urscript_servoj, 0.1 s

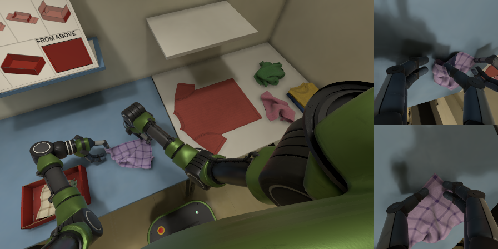R joints -26 19 78 5 -72 168, 542 9 22, -20 -16 -97, -76 -60 26, 27, tips 0 -22 145, 12 22 147, -12 22 146. L joints 18 15 75 66 -99 99, 540 202 36, -8 -46 -88, 29 -86 42, 29, tips 0 23 146, 12 -22 147, -12 -22 147. Torso joints 653. Base. Camera 95 -26 842, 46 -21 -86, -41 -91 0
servoj([-0.4592, 0.3337, 1.3590, 0.0883, -1.2629, 2.9238]) # right
rq_move(201) # right
set_thumb([0.000, -0.022, 0.145]) # right
set_index([0.012, 0.022, 0.147]) # right
set_middle([-0.012, 0.022, 0.146]) # right
servoj([0.3072, 0.2655, 1.3044, 1.1459, -1.7198, 1.7243]) # left
rq_move(197) # left
set_thumb([0.000, 0.023, 0.146]) # left
set_index([0.012, -0.022, 0.147]) # left
set_middle([-0.012, -0.022, 0.147]) # left
set_torso([0.653])
set_base([0.000, 0.000, 0.0000])

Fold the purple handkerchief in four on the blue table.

servoj([-0.4585, 0.3350, 1.3537, 0.0873, -1.2612, 2.9238]) # right
rq_move(197) # right
set_thumb([0.000, -0.024, 0.145]) # right
set_index([0.012, 0.022, 0.146]) # right
servoj([0.3043, 0.2908, 1.2693, 1.1446, -1.7131, 1.7166]) # left
rq_move(198) # left
set_thumb([0.000, 0.024, 0.145]) # left
set_base([0.000, 0.000, -0.0001])
